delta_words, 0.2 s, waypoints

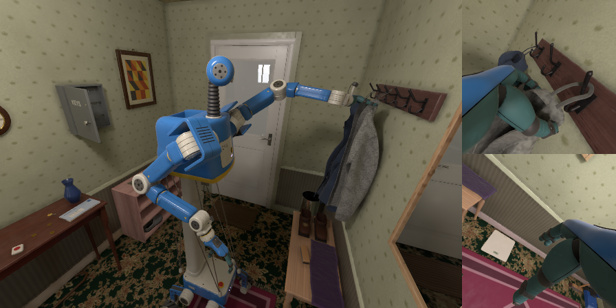R -24 799 574, -2 100 -4, 85 0 -53, 96, tips 15 -12 123, 21 106 124, 4 106 125. L 783 139 1047, 91 21 -36, -37 -1 -93, 64, tips 15 -8 124, 20 -87 125, 4 -88 125. Base. Camera 1747, 1 41 91, 100 -3 0

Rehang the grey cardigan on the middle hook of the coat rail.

R left 1t500500500i500500500 L right 11 down 19 near 5 tipnear 2 tipright 4 close 15t504472496i500520498m501511498
